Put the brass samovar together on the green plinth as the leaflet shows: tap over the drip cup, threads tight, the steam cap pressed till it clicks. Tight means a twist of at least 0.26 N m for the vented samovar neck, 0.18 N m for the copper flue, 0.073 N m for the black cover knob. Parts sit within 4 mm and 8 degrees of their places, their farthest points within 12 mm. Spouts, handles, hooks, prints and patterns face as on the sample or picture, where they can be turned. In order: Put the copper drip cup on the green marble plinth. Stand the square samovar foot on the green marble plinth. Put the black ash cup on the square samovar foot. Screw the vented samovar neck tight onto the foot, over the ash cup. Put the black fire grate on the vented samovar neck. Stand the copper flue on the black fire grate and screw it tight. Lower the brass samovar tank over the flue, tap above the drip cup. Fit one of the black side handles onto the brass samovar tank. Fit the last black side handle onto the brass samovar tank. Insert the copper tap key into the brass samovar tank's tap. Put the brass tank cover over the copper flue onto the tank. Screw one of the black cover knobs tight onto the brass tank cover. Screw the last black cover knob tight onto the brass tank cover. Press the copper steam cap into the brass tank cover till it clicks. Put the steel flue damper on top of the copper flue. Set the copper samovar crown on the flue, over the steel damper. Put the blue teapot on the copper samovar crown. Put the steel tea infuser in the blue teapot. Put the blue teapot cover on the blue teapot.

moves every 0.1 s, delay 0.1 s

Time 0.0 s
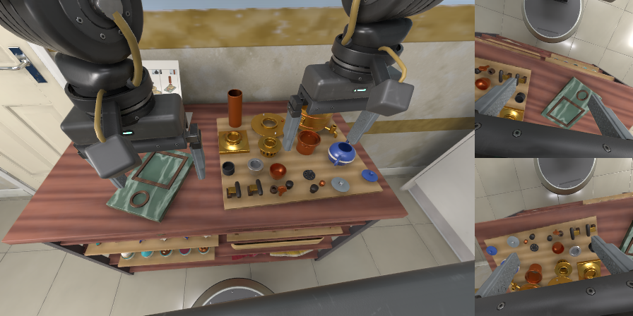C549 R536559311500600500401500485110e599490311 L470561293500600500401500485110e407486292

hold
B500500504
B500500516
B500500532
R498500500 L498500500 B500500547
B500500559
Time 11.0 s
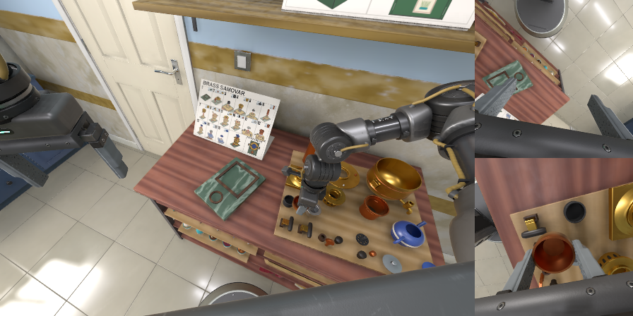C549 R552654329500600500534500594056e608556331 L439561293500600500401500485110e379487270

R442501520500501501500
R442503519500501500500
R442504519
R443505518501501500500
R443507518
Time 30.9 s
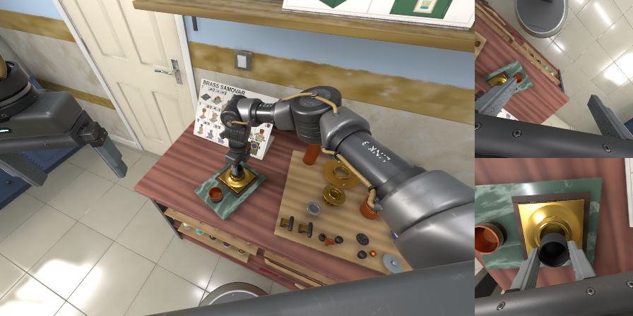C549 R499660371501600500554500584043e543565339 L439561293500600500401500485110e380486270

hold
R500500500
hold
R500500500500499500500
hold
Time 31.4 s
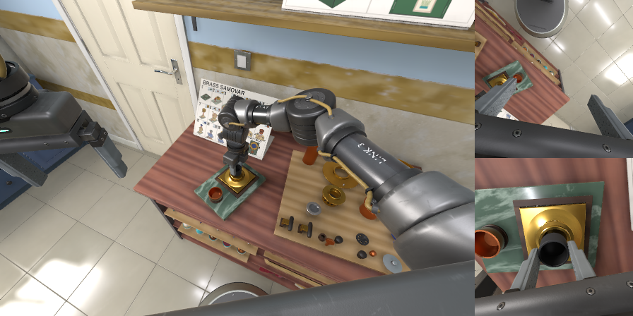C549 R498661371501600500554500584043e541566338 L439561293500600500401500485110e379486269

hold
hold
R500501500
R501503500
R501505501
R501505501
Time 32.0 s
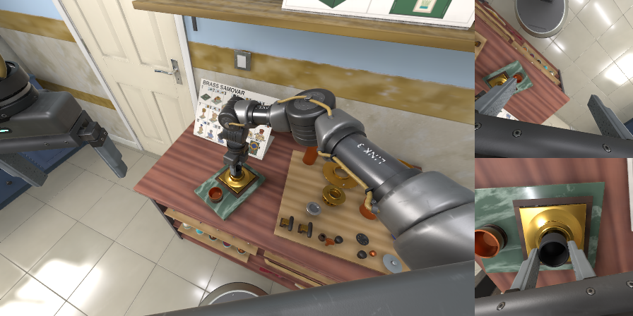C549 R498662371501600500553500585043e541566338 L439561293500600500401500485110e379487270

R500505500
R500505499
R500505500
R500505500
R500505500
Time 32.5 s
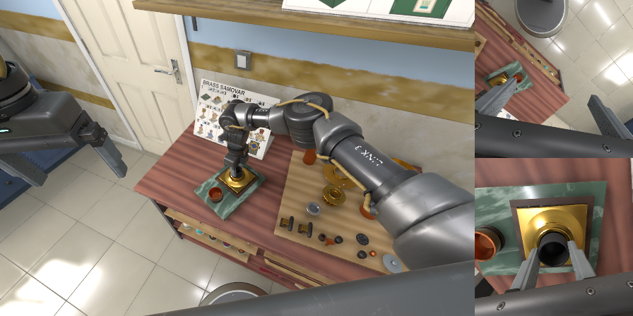C549 R498664372501600500553500585043e540568338 L439561293500600500401500485110e379486270

R500505500
R500505500
R500505500
R500505500
R500505499
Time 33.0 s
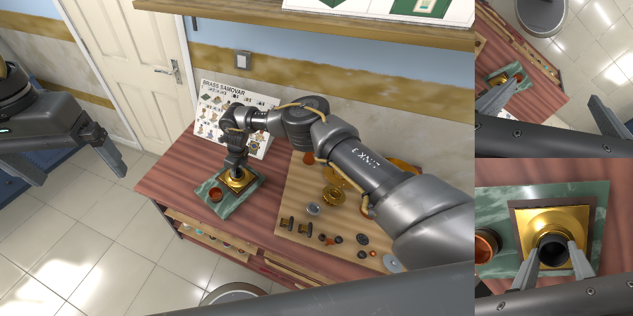C549 R498667372501600500553500585043e539570337 L439561293500600500401500485110e379486269

R501505499
hold
R500500500
hold
hold
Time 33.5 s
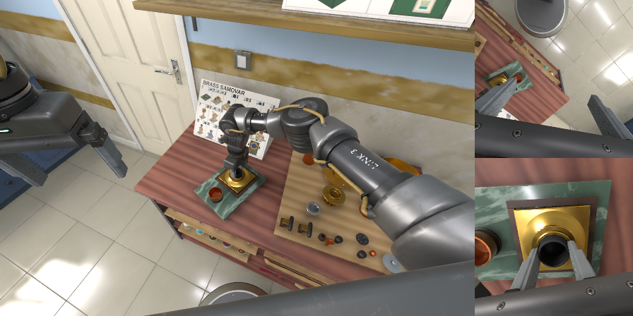C549 R498668372501600500553500585043e539571337 L439561293500600500401500485110e379487270

hold
hold
hold
R501500500500500500513
hold
R501499500
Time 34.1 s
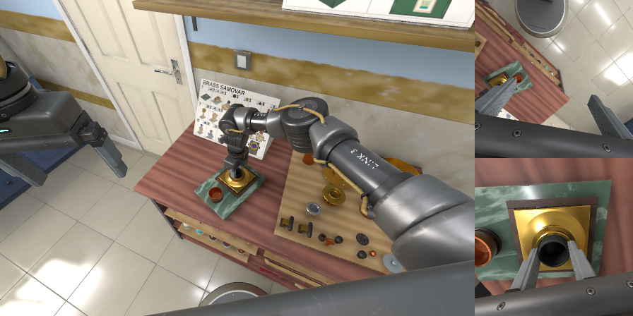C549 R498667372501600500553500585043e539570337 L439561293500600500401500485110e379486270

hold
R500495500
R501486499
R509477498
R525473495
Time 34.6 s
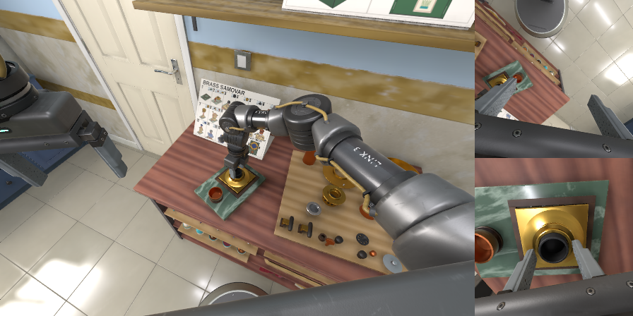C549 R499664372501600500553499585056e540569337 L439561293500600500401500485110e380486269

R541476492500499500540
R552482490499499501540
R558488489499499501540
R560493488499499500540
R559495487500499500534
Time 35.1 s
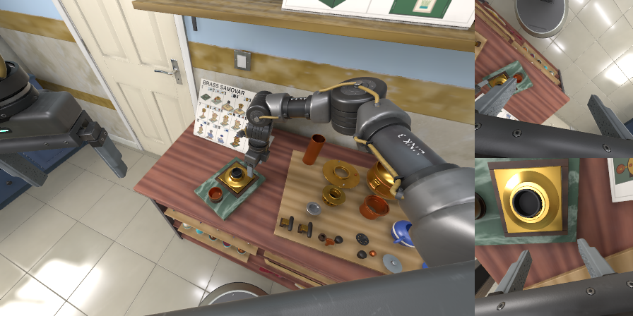C549 R517655368500600500552500585071e565561342 L439561293500600500401500485110e379487270

R559497487
R560499486499499500500
R559501486
R560502486499499500500
R559502485500499500500
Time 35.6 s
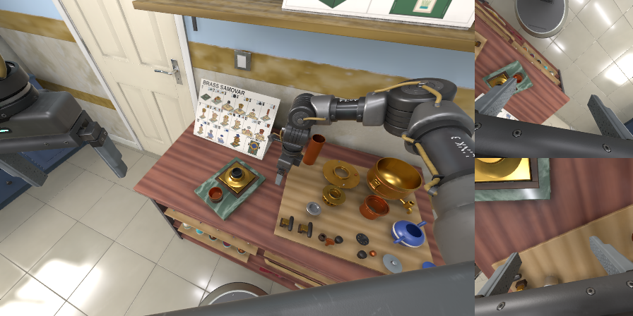C549 R548654362500600500551500586105e593559337 L439561293500600500401500485110e379487270

R558503484
R558504484500499500500e547495474
R558506483
R557507483500499500500
R555509482
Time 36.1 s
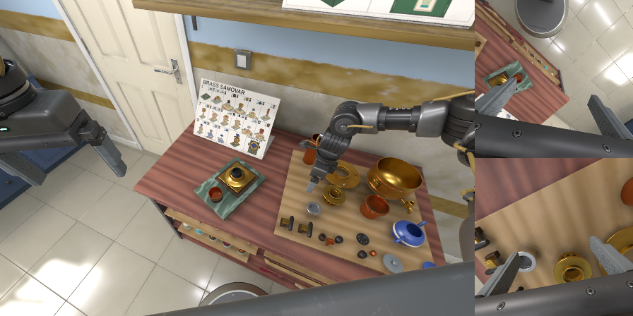C549 R576656355500600500550500587105e617557326 L439560293500600500401500485110e379486269

R550513482500499500500
R542515484
R530514488500499500500
R518510493
R508505497
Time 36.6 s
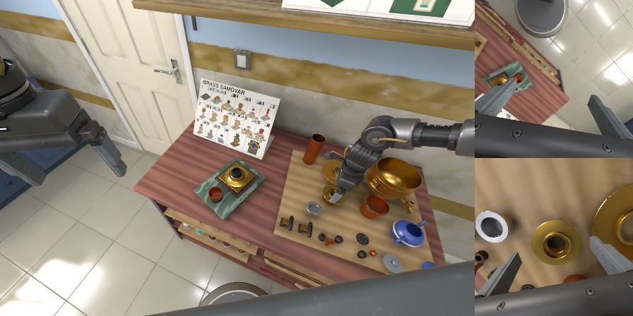C549 R596662348499600500548500588105e632559313 L439560293500600500401500485110e379486269

hold
hold
hold
R499506500
R499512501
R499518501500499499500
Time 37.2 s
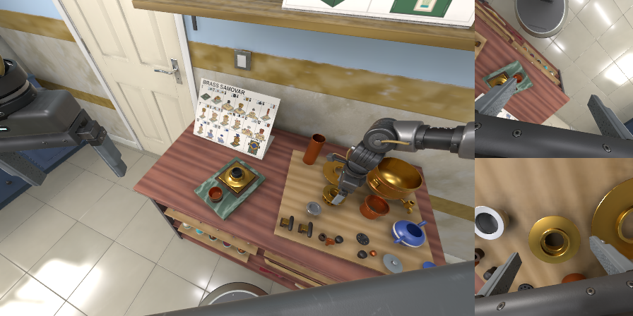C549 R597663348500600500548500588105e633559312 L439560293500600500401500485110e379486269

R499518502
R500516500
R500511500500500500500
R500506499
R500502500
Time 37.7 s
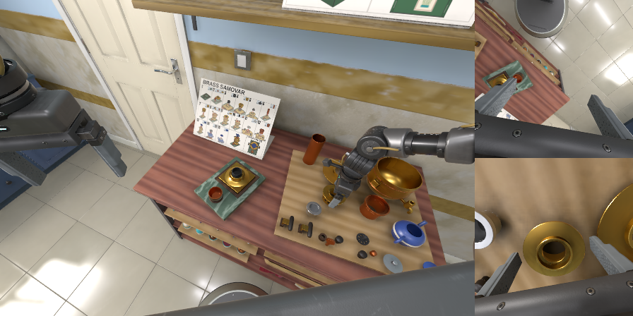C549 R597670348500600500547500588105e631564313 L439560293500600500401500485110e379486269

hold
R500500500500500500472
hold
R500500500
hold
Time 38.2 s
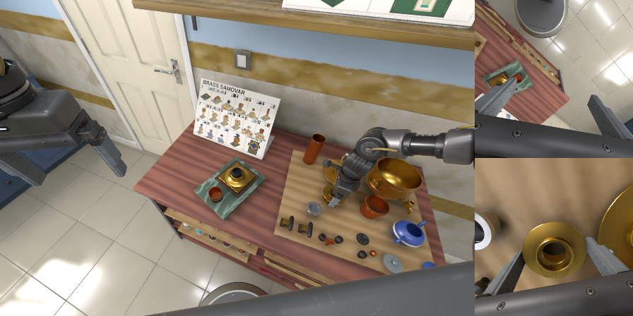C549 R597672348500600500547500588088e631564314 L439560293500600500401500485110e379486269

hold
hold
R497488501500497500500
R492476503500494500500e500485502
R477467508500489500500e492479511
R462467511500484500500
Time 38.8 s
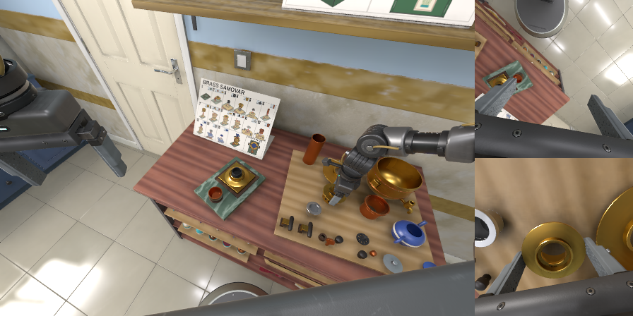C549 R596668348500600500544500590087e631562313 L439561293500600500401500485110e379486269

R450471514500482500500
R446475516500482500500
R444481517500482500500
R444484516500482500500
R444486516500483500500
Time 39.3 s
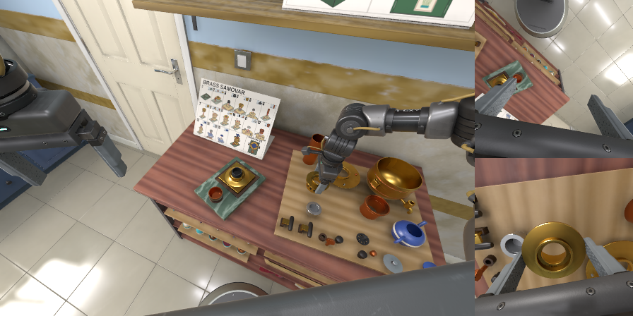C549 R574655354500600500518500598087e618555325 L439560293500600500401500485110e380486269

R443487516500483500500
R442489516500483500500
R442491516500483500500
R442492516500483500500e445493518
R442492515500483500500
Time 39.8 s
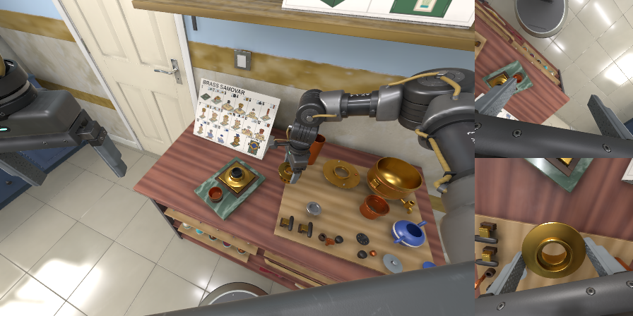C549 R550650361501600500492500600087e595553337 L439560293500600500401500485110e379486269

R442493514500483500500
R442495514501483501500
R441498514501482501500
R443501513501482500500
R447506511500482500500
